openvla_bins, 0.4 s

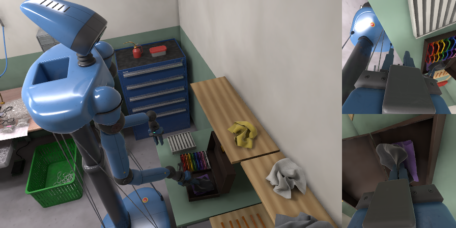R 162 439 1631, 77 42 48, -63 64 45, 7. L -81 206 1825, 24 86 45, 91 -4 -41, 30. Base. Camera 1463, -9 -75 -66

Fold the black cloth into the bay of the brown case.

127 129 129 128 129 127 14 128 128 128 128 128 128 80 128 128 128
